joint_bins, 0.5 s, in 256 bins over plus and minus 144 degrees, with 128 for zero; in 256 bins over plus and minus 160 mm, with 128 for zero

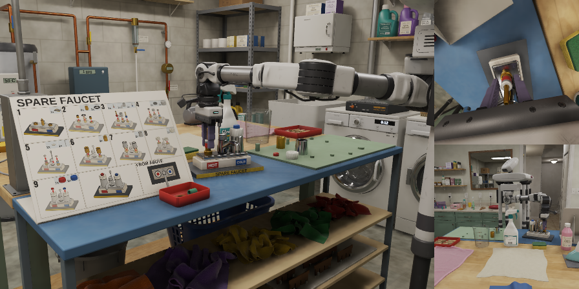R joints -80 97 92 70 83 90 108, 686 440 953, 0 0 -100, 99 -15 0, 32. Torso joints 650. Base. Camera -339 1082 1208, 82 -54 -21, -55 -84 1

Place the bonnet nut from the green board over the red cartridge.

128 132 126 127 126 132 128 73 128 128 128 128
